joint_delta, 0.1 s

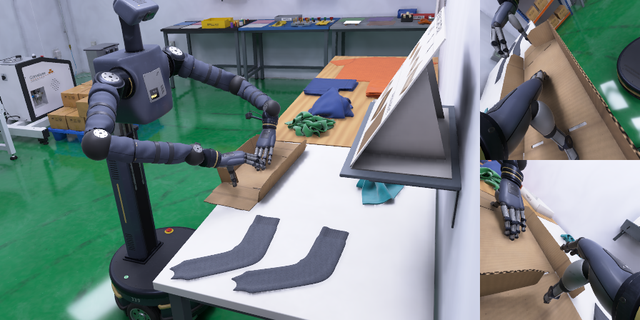R joints 62 60 -90 106 14 -11 59, 563 -163 869, 37 30 -88, 68 56 47, 96, tips 15 -12 123, 21 104 125, 4 106 125, -13 107 121, -28 104 103. L joints 56 34 -70 82 89 -62 -57, 532 99 794, 5 4 -100, 3 100 4, 96, tips 16 37 105, 14 -137 97, 1 -149 102, -16 -139 104, -39 -123 85. Torso joints 682. Base. Camera 1114 -1431 1575, -37 82 -42, 92 38 -8

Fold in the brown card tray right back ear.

R570491432433547561487499t500500500i500502500m500500500r500500500l500502500 L511480472482473473517500t501500501i500500501m505508509r504513510 T499 B500500500
